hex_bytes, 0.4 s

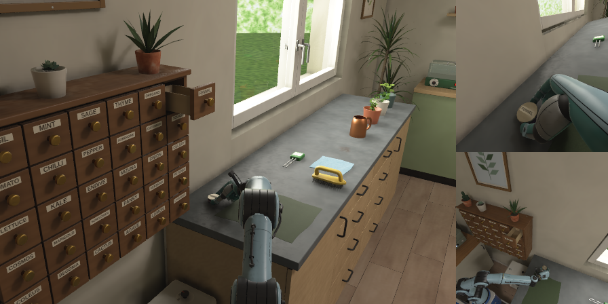R -27 862 1546, -74 65 16, 21 0 98, 28, tips 18 24 148, 18 87 149, 7 52 80, -11 47 72, -25 48 65. Camera 886, 1 39 92, 100 -3 0

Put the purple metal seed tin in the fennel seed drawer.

B0F7764B47D585982AE2C8008008008008008008008017D97F580E7DA7FC80F7E9
